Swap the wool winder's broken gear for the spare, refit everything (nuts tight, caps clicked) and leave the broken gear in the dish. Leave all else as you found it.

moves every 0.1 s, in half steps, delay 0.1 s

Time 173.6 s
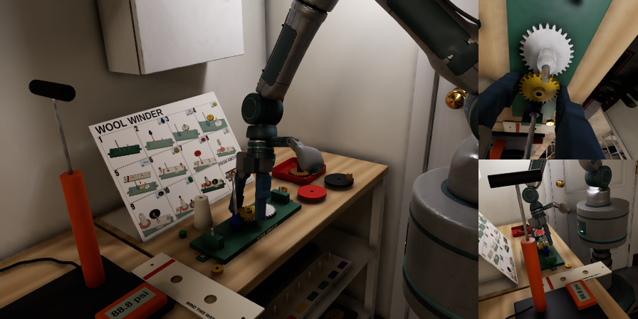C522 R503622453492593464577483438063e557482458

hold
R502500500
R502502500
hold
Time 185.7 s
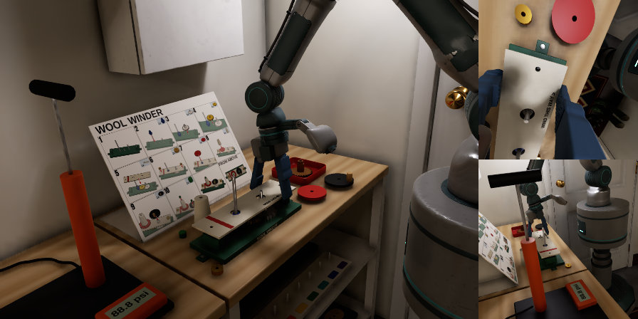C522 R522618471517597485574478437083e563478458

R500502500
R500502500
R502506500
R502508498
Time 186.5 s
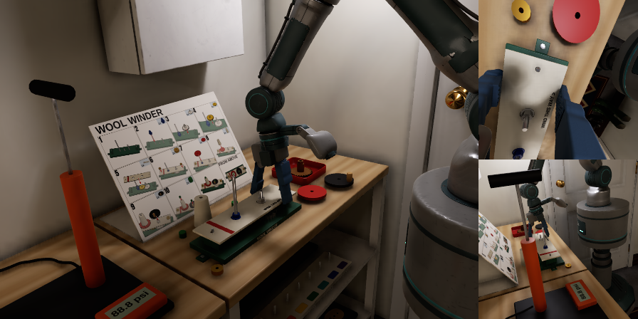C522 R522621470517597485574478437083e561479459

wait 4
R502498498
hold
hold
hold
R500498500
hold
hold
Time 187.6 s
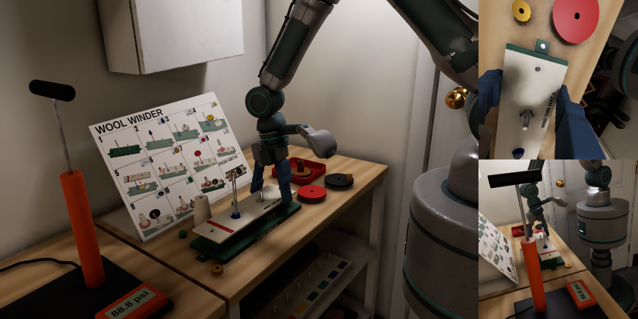C522 R522621471517597485574478437083e561479459

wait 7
R502498500
R502500500
R502504500
R502504500
R502502500
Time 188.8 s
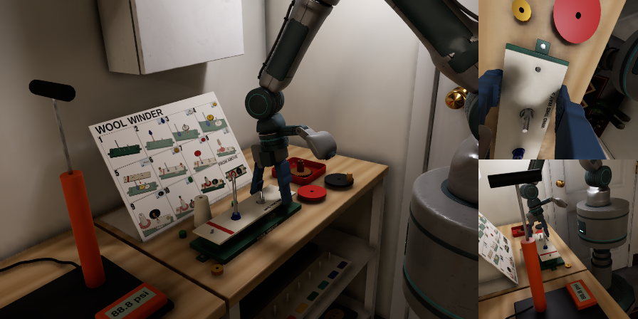C522 R522621471517597485574477437083e561480459

R502496500
hold
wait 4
R502498500500500500510
hold
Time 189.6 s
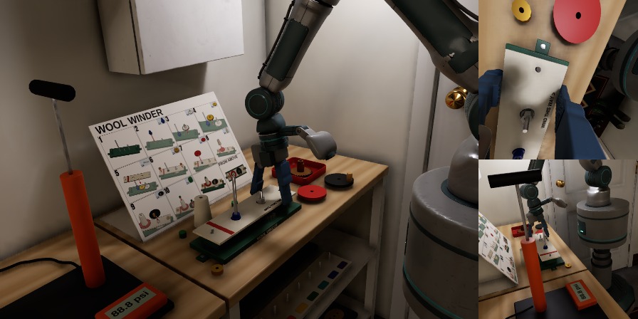C522 R522621471517597485574477437083e561480459

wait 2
R502496500
R504496498
R504492498
R506484499
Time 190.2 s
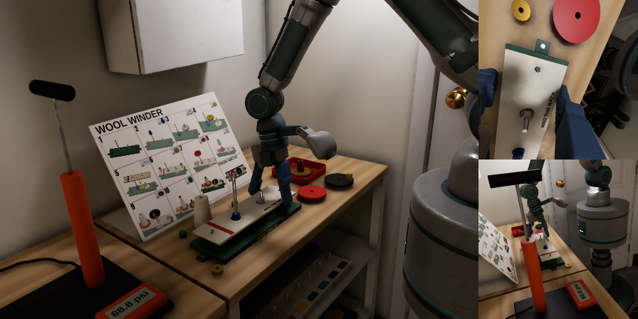C522 R522621471517597485574477437090e561480459

R504474498
R504462498
R503454508500498502460
R506452531502494502460
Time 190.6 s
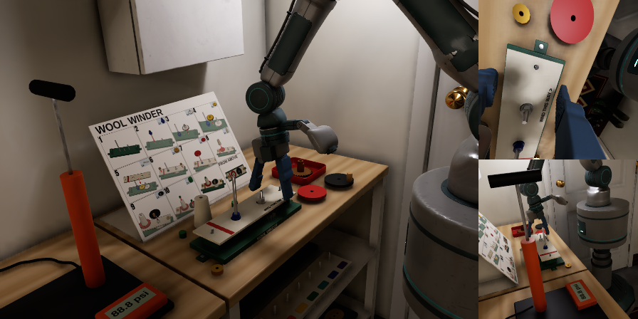C522 R522617470517597485574477437090e564477458

R509460561503488504460
R514480588505482507460
R516504603505478507476
R514524604507478507500
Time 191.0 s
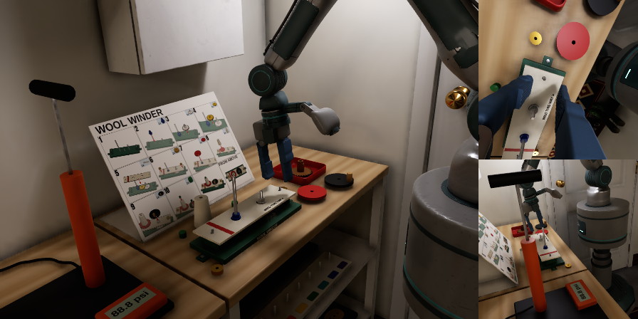C522 R524609481515598488580481443042e569474460

R511540592507480507500
R510550568505484507500
R507552541503488504500
R504540517
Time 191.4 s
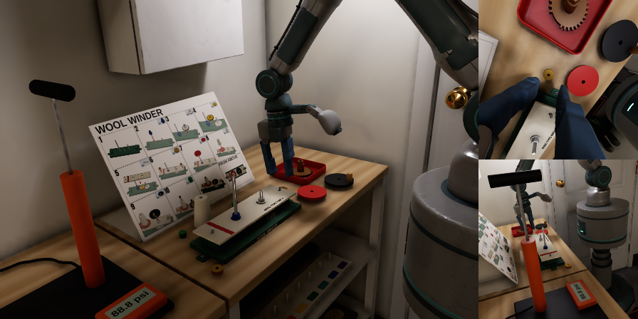C522 R526617500511599493588487454034e568479470

R502526502
hold
hold
hold
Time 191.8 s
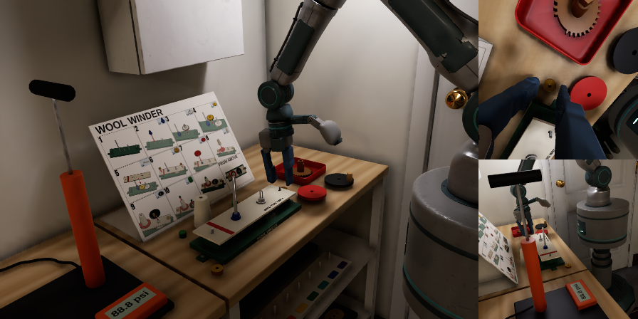C522 R526623502511599494589488456034e566482473

hold
hold
R502506498
R502514498
R502526500
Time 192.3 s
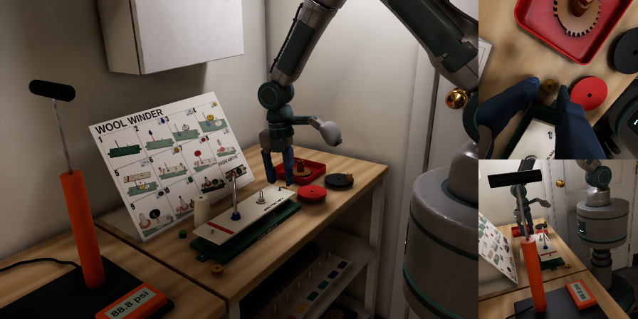C522 R526624502511599494589488456034e565482473

R500530500
R502528498
R500516498
R500508500
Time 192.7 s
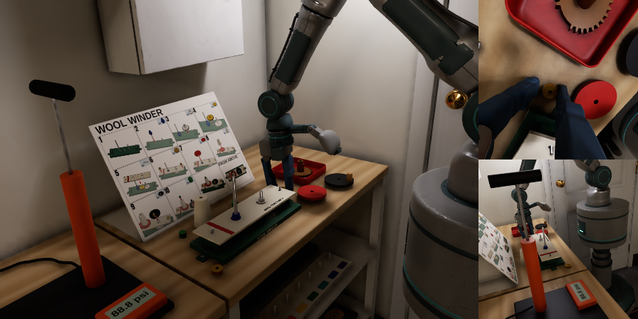C522 R526630502511599494589488456034e562486475

R498500502
R498498502
hold
hold
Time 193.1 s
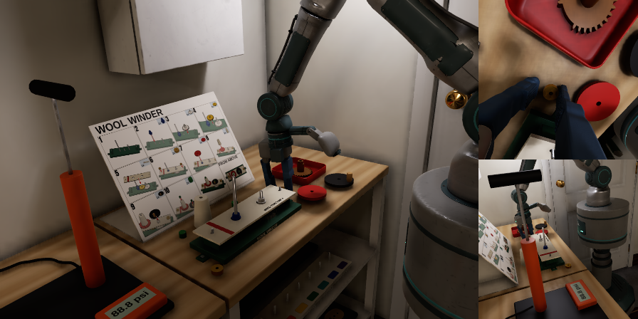C522 R526631502511599494589488456034e562487476

R502498500502500500477
hold
hold
hold
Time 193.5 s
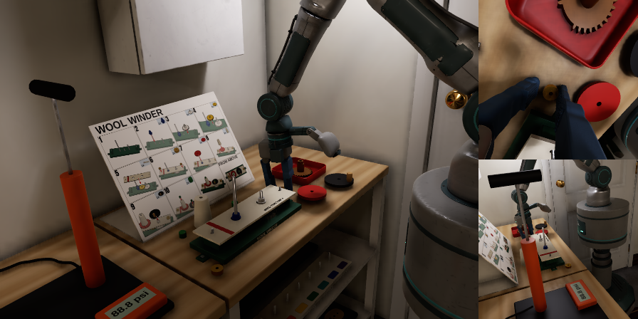C522 R526631502511599495589488456028e562487475

hold
hold
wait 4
R500482498
R500466496
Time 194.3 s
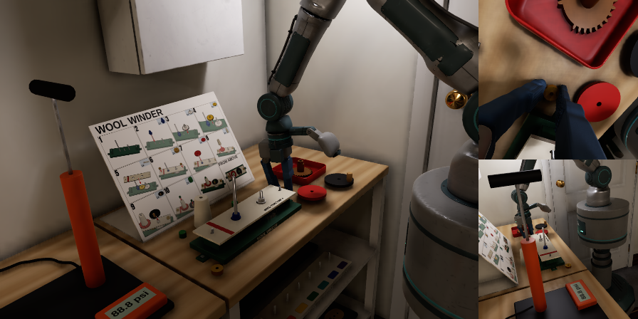C522 R526631502511599495589488456023e562487475

R500438486500492500500
R498422469500482500500
R495416445500474500500
R491428424500470500500
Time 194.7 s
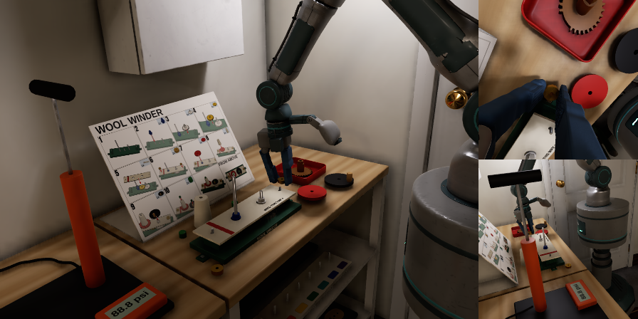C522 R525620499511599496591488461023e566480470

R489456422500476500500
R492486437498484500500
R496512463498492500500
R499522488498496500500
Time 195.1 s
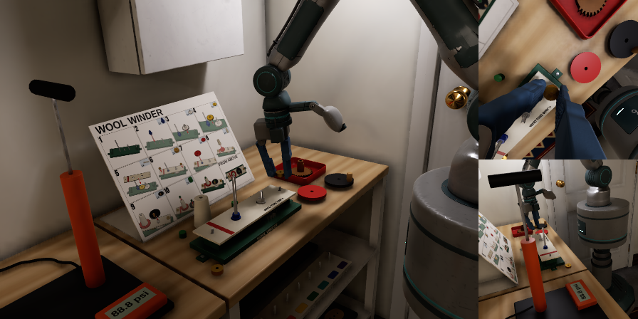C522 R523611485511599498597489477023e570473459

R502520498
R502512500
R502504500
hold
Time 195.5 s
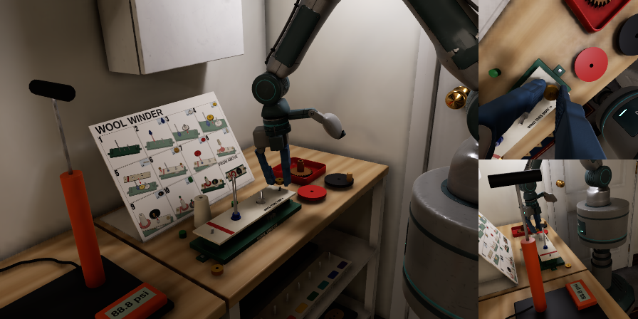C522 R522615484512599498597488479023e567475460

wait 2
R502500498
R502502498
R502504498
R502502500
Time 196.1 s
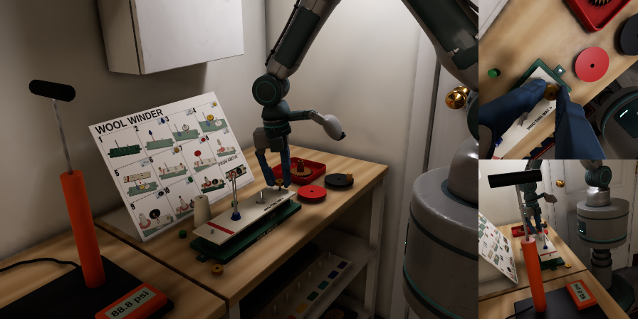C522 R522616483512599498597488479023e567475460

R502502500
hold
R502502500
hold
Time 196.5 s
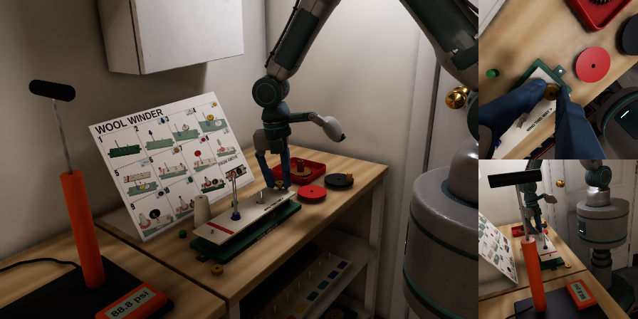C522 R522617484512599498597488479023e566476460

R502502500
R502502500
R502502498
R502502498
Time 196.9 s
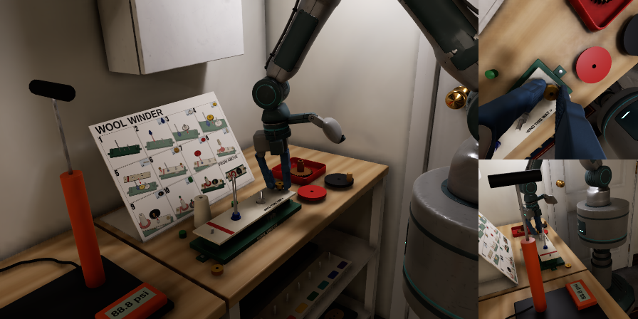C522 R522618484512599498597488479023e566476460

hold
hold
hold
hold
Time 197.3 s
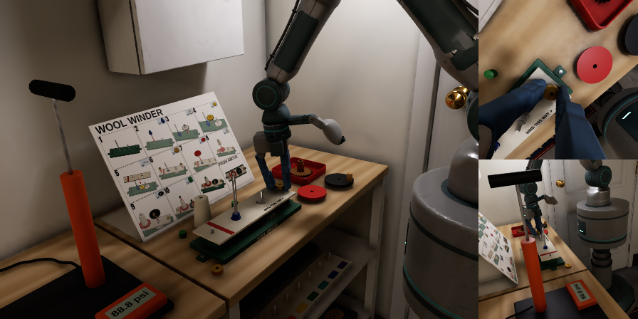C522 R522618483511599498597488479023e565476460

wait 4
R502496498500524500500
R501496494498554500500
R499496492498586500500
R495496489498610500500
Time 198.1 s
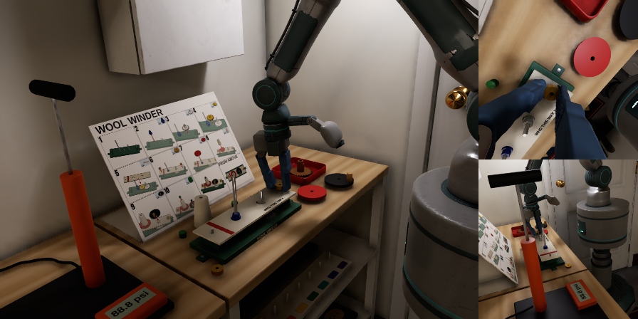C522 R522618483511599495589488456023e566477461

R493496491498622500500
R491496493498624500500
R491496495498624502500
R490496499498624502500
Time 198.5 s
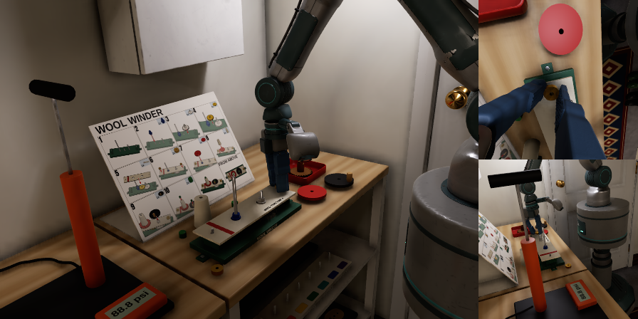C522 R520618481504599489524488404023e567476462

R490496501498624502500
R489496505500624502500
R491496507500624502500
R493496509500622502500
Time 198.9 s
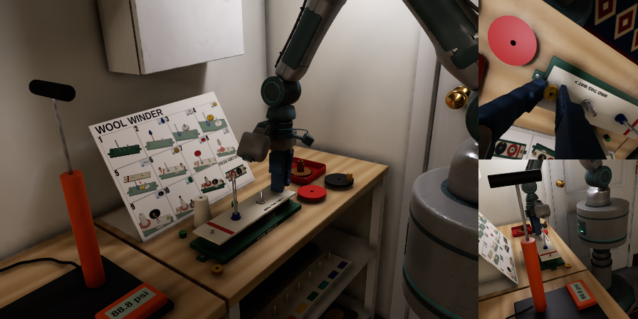C522 R517618482494599491441489420023e568475462

R497496510500618502500
R499496512500614502500
R501496510500610502500
R503496510500606502500
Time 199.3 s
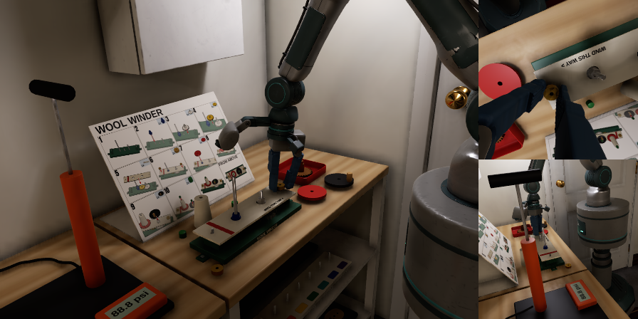C522 R516618484489599499401489491023e569474461

R505496511502604502500
R507496509502602502500
R509496507502602502500
R511496507500604502500
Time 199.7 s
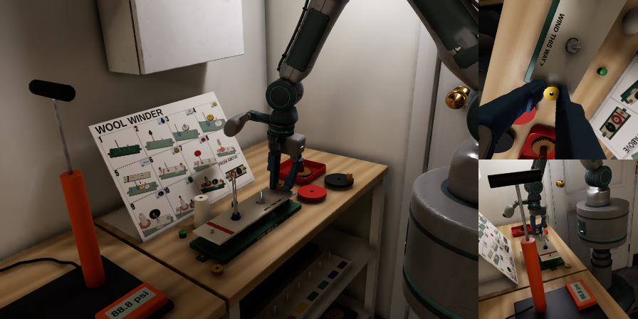C522 R517618486491599507421488560023e569474459

R511496505500606502500
R512496503500594500500
R510496501500576500500
R508496501500548500500
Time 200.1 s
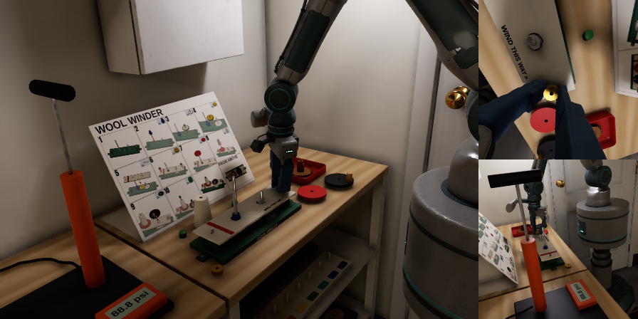C522 R518618487497599511478488597023e568474458

R504496498500522500500
hold
hold
R502496498500498500511
hold
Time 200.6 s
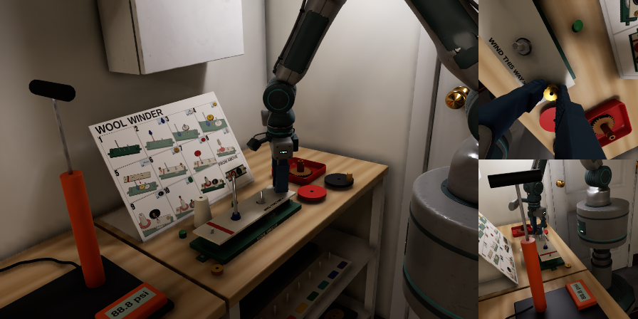C522 R519618487499599512494488599023e567474458

hold
hold
hold
R500496500500482500500
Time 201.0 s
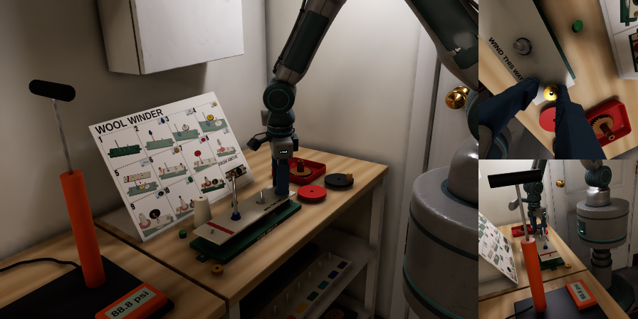C522 R519618487499599512493488599034e568474458

R496496502500458500500
R492498501502428500500
R490498497502408500500
R491498493500396500500
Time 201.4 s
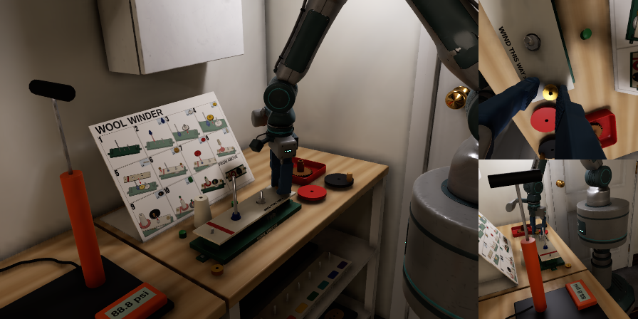C522 R518618488496599512467488593034e568474458

R491496491500396500500
R493498489500396500500
R497498488500396500500
R500498486500396500500
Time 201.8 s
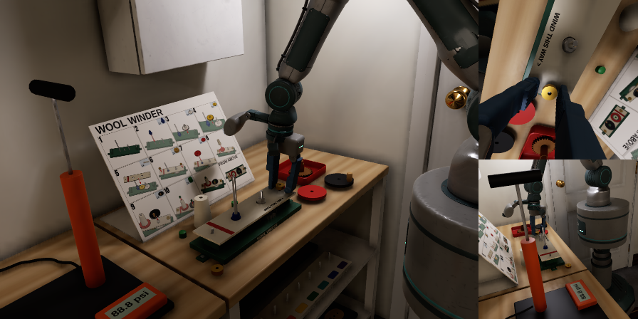C522 R516618486490599506412488547034e569474459

R502498486500394500500
R504498484498390500500
R506498485498386500500
R510498485498380500500
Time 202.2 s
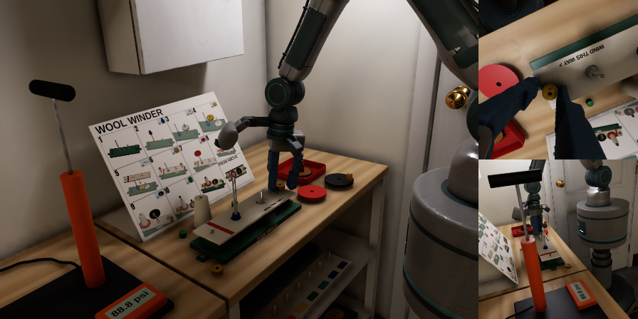C522 R515618483489599498404488474034e569474461

R514496488500376500500
R515496490500376500500
R519498494500376498500
R519500496500376498500
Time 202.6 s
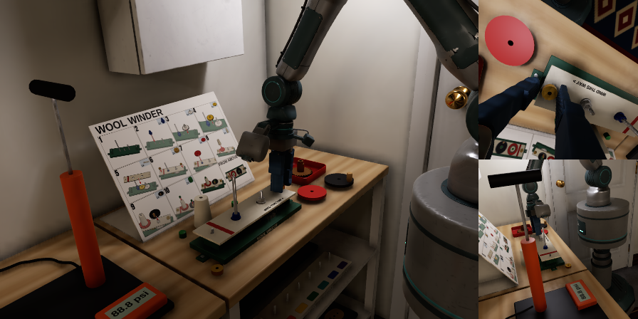C522 R517618480494599490458488410034e569475462

R518498500500376498500
R520498504500376498500
R517498508500376498500
R515498512500376498500
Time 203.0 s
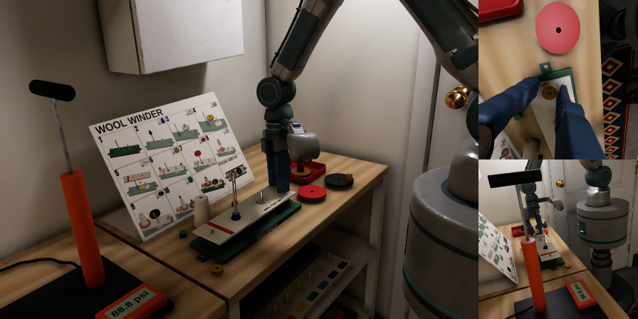C522 R521618480505599489543488411034e567476462

R510496513502376498500
R510498515502378498500
R506498515502378500500
R502498516500376500500
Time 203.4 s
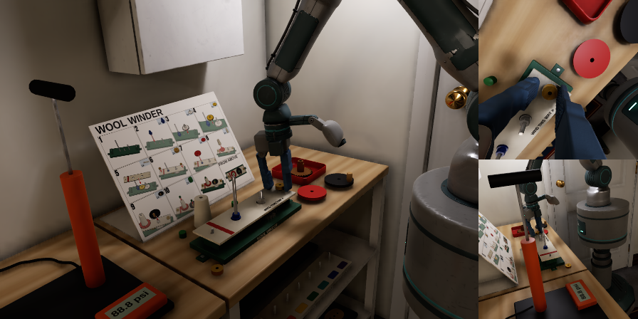C522 R523618483512599497597488477034e566476460

R496496516502376498500
R492496515502376500500
R493498511502388500500
R495498509502412500500
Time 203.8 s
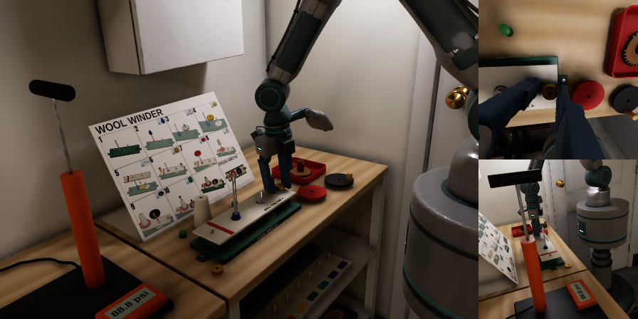C522 R522618486510599507579488561034e566476459

R496498503502442500500
R496496498502472500500
R498496496500492502475
R500498496
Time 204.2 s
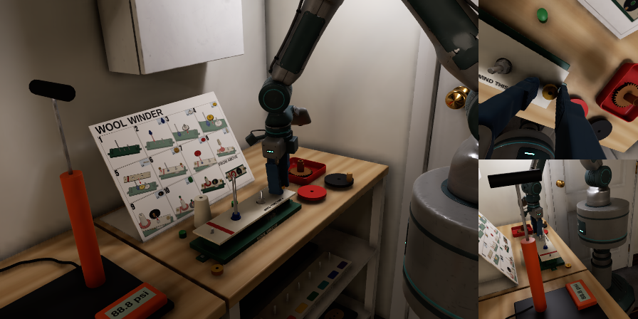C522 R521618487506599511543488589034e566475458

R500498498500502500500
hold
hold
hold
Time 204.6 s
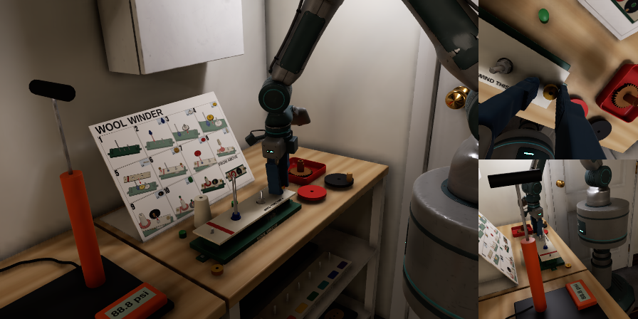C522 R521618487506599511543487589034e566475458

hold
hold
R502498498500512502500
R504498497500536502500
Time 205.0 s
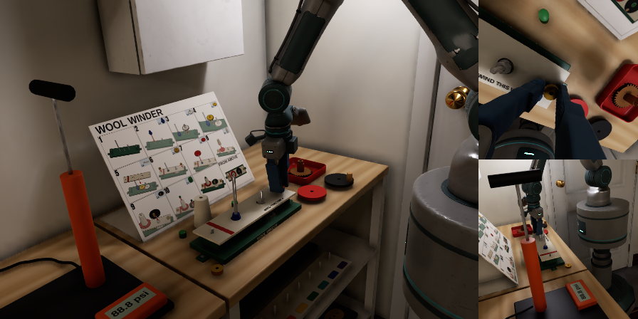C522 R521618487506599511543487589024e566475458

R507498495500566502500
R509498491498596500500
R509498489498616500500
R508498487498624500500
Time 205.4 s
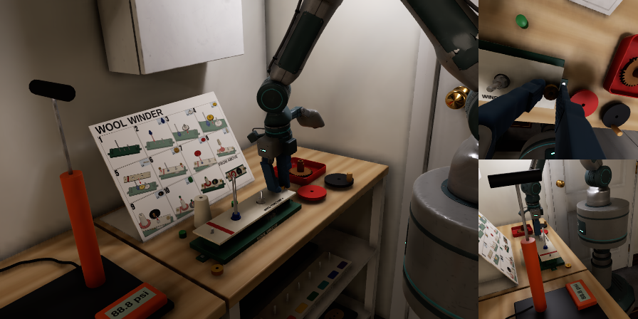C522 R522618486509599508576488564024e566476458

R504498486500626500500
R502498486500626502500
R498498486500624502500
R495498487498624502500
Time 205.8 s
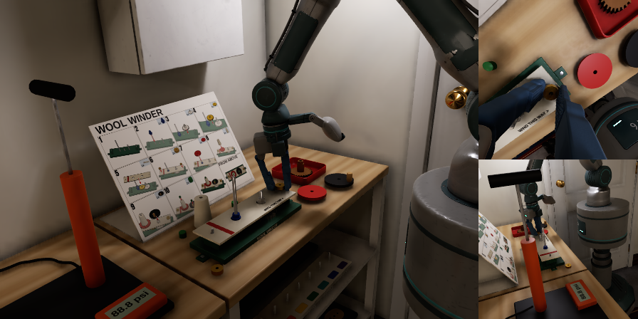C522 R522618483512599499597488481024e565477460

R493498489498624502500
R491498491498624502500
R491498495498624502500
R488498497498624502500
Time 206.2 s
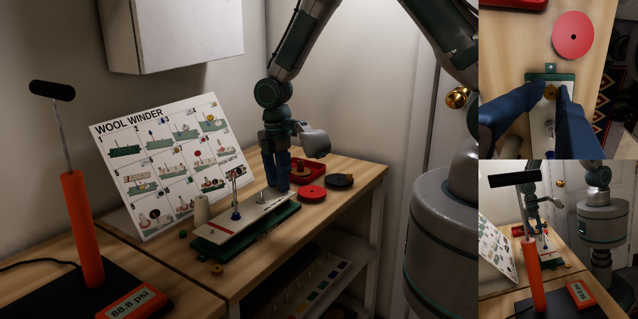C522 R521618481506599490547488413024e566476462

R490498501500624502500
R490498503500624502500
R491498507500624502500
R493498509500624502500
